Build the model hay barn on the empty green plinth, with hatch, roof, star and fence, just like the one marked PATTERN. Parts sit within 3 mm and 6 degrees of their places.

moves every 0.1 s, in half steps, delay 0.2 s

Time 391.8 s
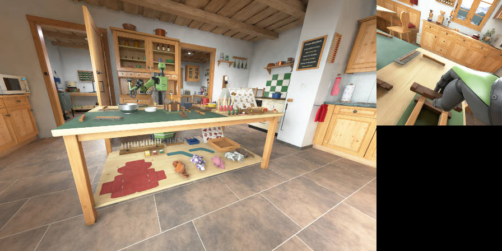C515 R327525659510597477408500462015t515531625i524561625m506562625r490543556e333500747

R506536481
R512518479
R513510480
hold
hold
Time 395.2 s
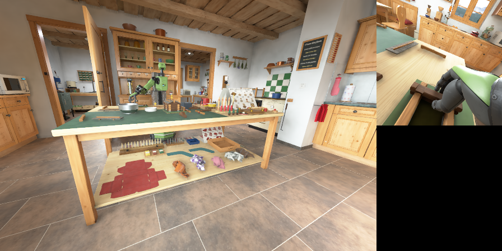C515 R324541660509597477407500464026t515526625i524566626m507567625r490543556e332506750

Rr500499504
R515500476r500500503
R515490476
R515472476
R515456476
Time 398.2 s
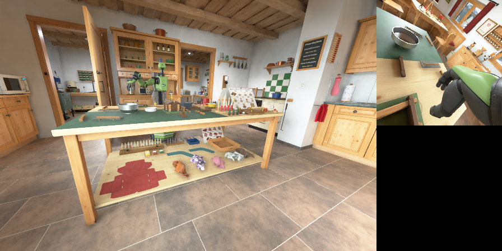C515 R325500653488599503459498409050t515514625i524579626m507579625r490540566e338483739

R507492479502500501500
hold
hold
hold
B501500505
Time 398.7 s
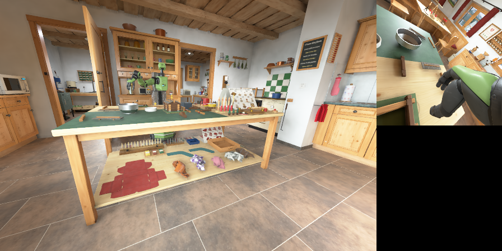C515 R325499653487599504462498408050t515514625i524579626m507579625r490540566e338482739

B502500513
B503500523
R514496478 B504500532
R514496478 B505500541
B506500549
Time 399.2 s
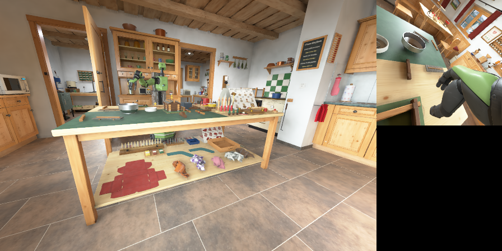C515 R337499650487599503467498406050t515514625i524579626m507579625r490540566e346482736

B507500557
R513496480 B509500564
B511501573
R518498480 B512501578
R522498481501500503500 B511501581
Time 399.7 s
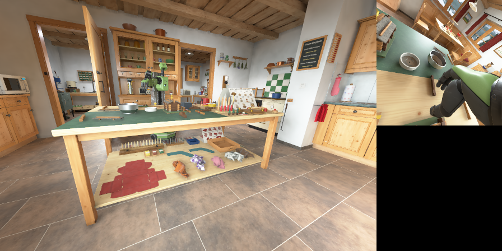C515 R377499644487599500484498401050t515514625i524579626m507579625r490540566e367482731

R516494483 B510501583
B510501584
R516494483500500500500 B511501585
B511501585
B511501585
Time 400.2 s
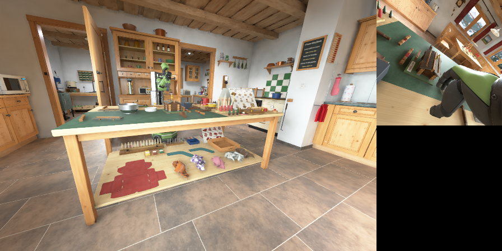C515 R446499650487599496515498401050t515514625i524579626m507579625r490540566e409482729

B510501583
B510501579
B510501575
B510500569
R521496492 B509500563
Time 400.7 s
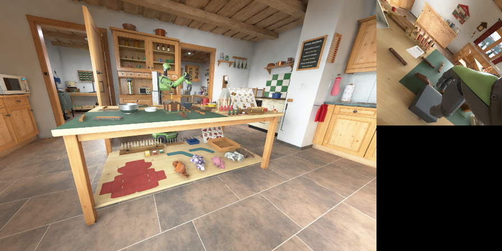C515 R509499675488599493543498410050t515514625i524579626m507579625r490540566e451482740

R519496491 B507500556
B506500549
B506500541
R511498485 B505500535
B503500524
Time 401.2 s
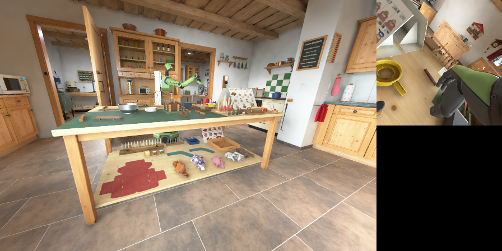C515 R548498705489599490561498420050t515514625i524579626m507579625r490540566e477482756

R491514457 B501500512
R499510473 B502500502
R506504496500500500500 B508500495
B518499489
B529499483
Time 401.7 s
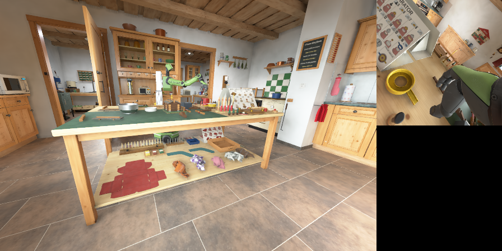C515 R559498712490599490565499424050t515514625i524579626m507579625r490540566e487478762

B539499480
B548499477
B555498471
R503504493 B561498466
R501506487 B566498464
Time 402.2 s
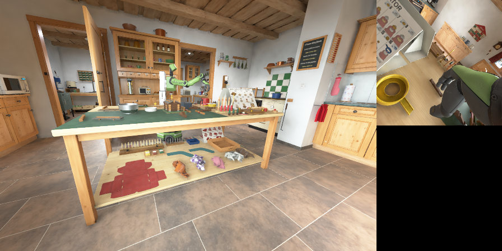C515 R567498704490599490559498419050t515514625i524579626m507579625r490540566e497478759

B569498463
B571497461
R501502492500500500500 B570497461
B566497464
B562498465
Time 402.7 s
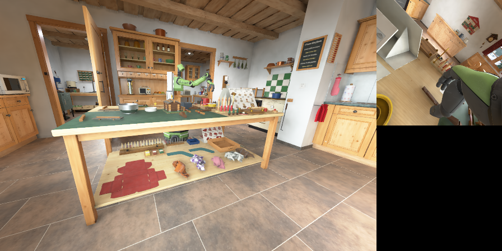C515 R579498686488599492547498412050t515514625i524579626m507579625r490540566e517478750

B557498467
B550498474
B541499479
B531499485
R496502498 B520499490
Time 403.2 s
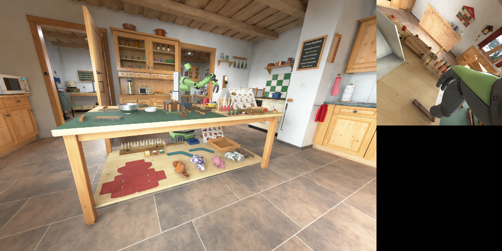C515 R589499667486599494536499407050t515514625i524579626m507580625r490540566e535481740

B509499495
hold
hold
hold
hold
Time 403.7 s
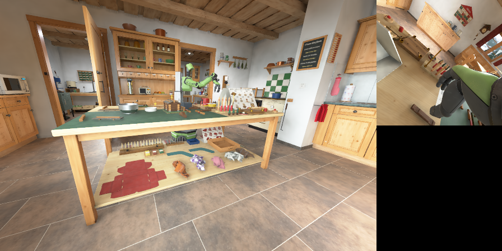C515 R592498665487599494535499406050t515514625i524579626m507579625r490540566e541481737

hold
hold
hold
hold
hold
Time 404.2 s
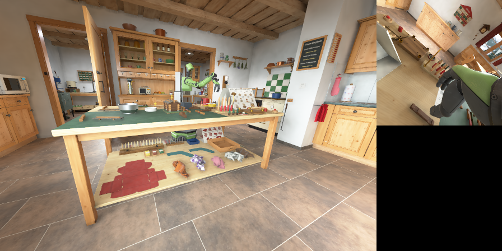C515 R591498664487599494534498406050t515514625i524579626m507579625r490540566e540481737

hold
R497502501 B500500500
R497494501e500490500
R499488502e500484500
R500490500
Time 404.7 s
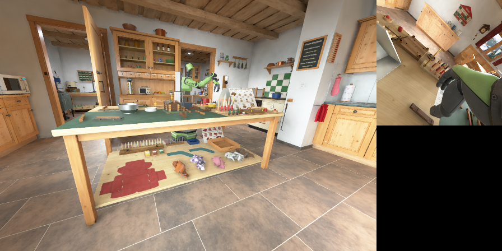C515 R591497664487599494534499406050t515514625i524579626m507579625r490540566e540480737

hold
hold
R500516496
R500528491
R498550486501502503500
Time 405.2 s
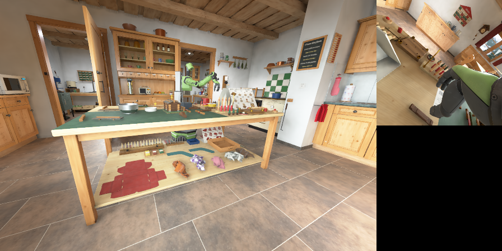C515 R591496664487599494534498406050t515514625i524579626m507580625r490540566e540479737

R493570481501504503500
R486592478500506504500
R481602478500506504500
R477606479500506504500
R473602481500504504500
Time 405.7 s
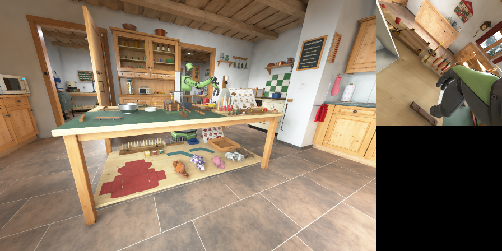C515 R589513660484599495532500405050t515514625i524579626m507579625r490540566e539482737

R472592485500504504500
R474576490498504504500
R479554493
R486536496499502502500
R493518497
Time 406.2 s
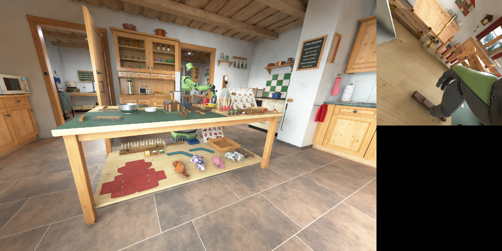C515 R582536656480598495528501404050t515514625i524579626m507579625r490540566e537488738

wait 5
R500502500
hold
R500502500
hold
hold
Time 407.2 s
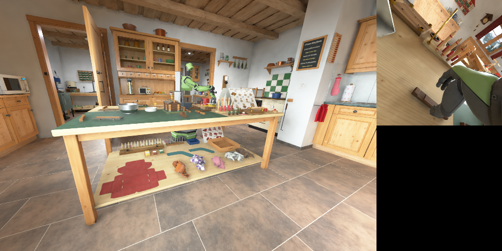C515 R581538655480598496527501404050t515514625i524579626m507580625r490540566e536489738

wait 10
R497512501
R496522500500502500500t500507500i500495500m500496500
R496534500m500495500
R496542500501500498500t500507500i500494500m500495500
R497542501t500501500i500499500m500498500
R497544501503500499500t500505499i500497499m500498499
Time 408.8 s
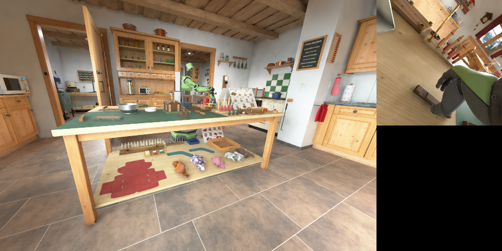C515 R580543655480598496526501404040t515520625i524575626m507576625r490540566e536490738

R498552499504500500500t501511498i499494499m500495499r500500497
R498556499t501511498
R498558499t501512497i499493499m500494499
Rt500511497i500494499m500494499r500500497
Ri500494499m499494499
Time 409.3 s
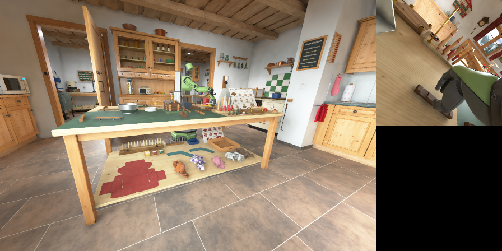C515 R580543656482598491528496404021t516533623i523567625m507569624r490541566e536491739

R500556496511504500500t500506499i500496499m499495499r500500497
Ri500496499m500496499r500500497
Rt500503500i500497500m500497500
Rt500503499i500497500m500497500r500500497
Rt500503499i500497500m500497500
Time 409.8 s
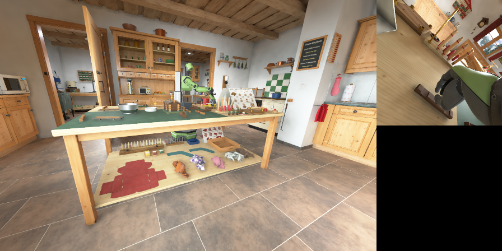C515 R580543656482598491528496404003t516542621i523560623m506561623r490544566e536492739

Rt500503499i500497499m500497499
Rt500503500i500498500r500500497
Ri500498500m500498500
Rt500502500r500500496
Rt500503499i499497499m500498500
Ri499496499m500498499
Rt500503499r500499496
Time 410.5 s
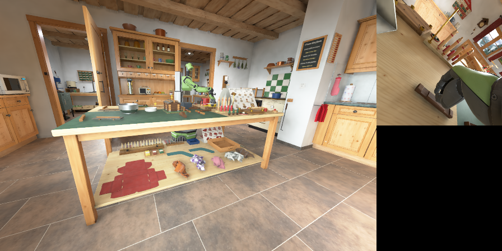C515 R580543656482598491528496404000t516546620i523556624m506556622r489546565e535492739

Rt500496502i500500501m500502502
Rt500493503i501502501m500504502r500499496
Rm500503502r500498497
Rt500502500i500498500m500498500r501497498
Rt501510496i499495498m500495498r501498498
Rt501511496i499494498m500494498r500499497
Rt501508497
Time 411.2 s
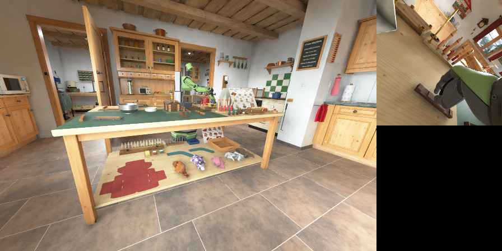C515 R579543656482598491528496404000t516542623i523556624m506557624r489546565e535492739

Rt500499501i500499500m500501501
Rt500495502i500501501m500503501
hold
Rt500499500i500499500m500500501r501497498
Rt501507498i499496499m500496499
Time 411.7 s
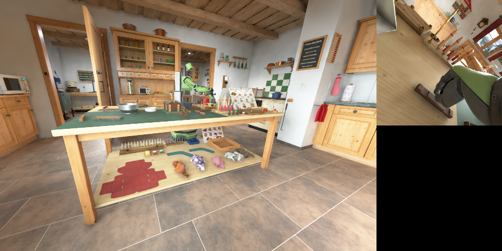C515 R579543656482598491528496404000t515543622i523555625m506556624r489547565e535492739

Rt501511496i499494498m500494498r500498497
Rr500499496
Rt500501500i500498499m500501500
Rt500497501i501500500m500502501r500500496
Rt500497501m500502501r500499497
Rr501498498
Rt500504499i499497499m500498499r501497499
Rt501510496i498495498m500495498r501498498
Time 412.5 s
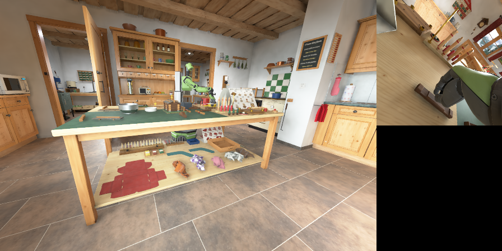C515 R579543656482598491528496404000t515543623i524554625m506556624r489546565e535492739

Rt501511496i498495498r500499497
Rt501506498i499497499m500498499
Rt500497501i500500501m500502501r500499496
hold
Rt500498501i500499500r500498497
Rt501502500i500498499m500499500r500497498
Rt501509497i499495498m500496498
Rt502511496i499495498m499495498r500499499
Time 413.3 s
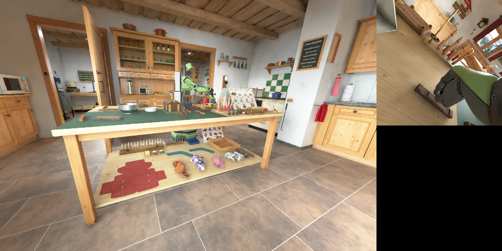C515 R579543656482598491528496404000t515543623i523554625m506555625r489546565e535492739

Rt501501499i500502500m500503500r501499499
Rt500482502i502515501m500516501r501498500
Rt500470502i502523501m500520501
R500556489t500472502i500521501m500521501r500497500
R500556489i499513500r500496499
hold
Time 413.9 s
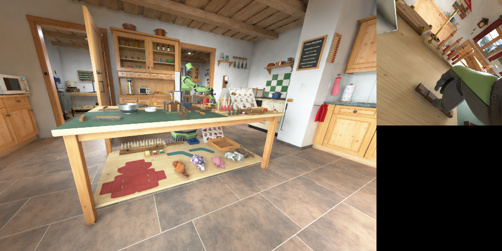C515 R579543657482598491528496404031t515525625i525571626m506570625r489545568e535492739

Rr501496498
Rr501496497
Rr501496496
R503552488511504500500r501496495
R507528490505504502500
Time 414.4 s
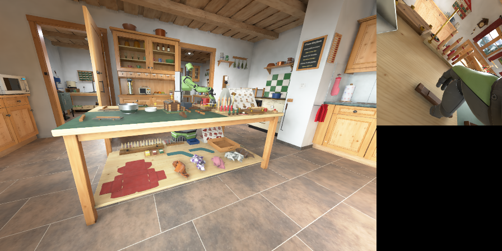C515 R579543657482598490528496404050t515514625i524579626m506580625r490542570e535492739

R510502492504504502500r501496494
R513482491503504499500r501498495
R511464494505504498500r500500498
R505462504506502501500r500502500
R503466503504500500500r499502502
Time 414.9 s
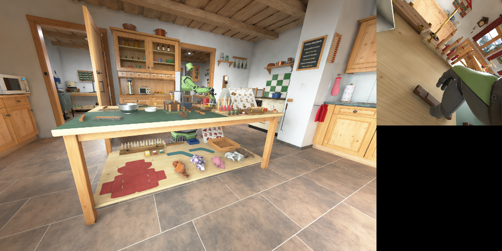C515 R580542655480598492526497404051t515514625i524579626m506580625r491537563e533494739

R503486499r499502503
hold
R499504497502500501500
hold
hold
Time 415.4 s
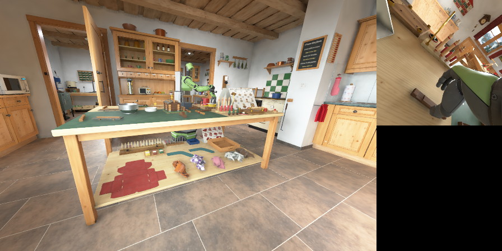C515 R581536656479598494526500403051t515514625i524579626m506580625r490540565e535490738

hold
hold
hold
hold
R498514499
R498526499t500504500i500495500m500496500
